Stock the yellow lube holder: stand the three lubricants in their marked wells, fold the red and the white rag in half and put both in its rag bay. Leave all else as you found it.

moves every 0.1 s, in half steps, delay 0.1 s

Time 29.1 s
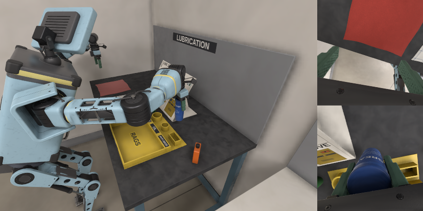C532 R525619438515599508543500410050e478574368 L371604578500600500554500416110e303583562

R413492548
R410500551
R413510548500500500500
R423520542
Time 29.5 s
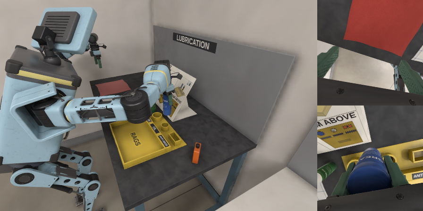C532 R506618449516598508543500410050e478574372 L371604578500600500554500416110e303583562

R446528529
R471530516
R489520506
hold
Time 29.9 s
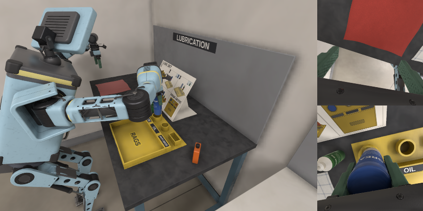C532 R496624455516598508543500410050e479577374 L371604578500600500554500416110e303583562

hold
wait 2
R500500500
R498504504
R495506507
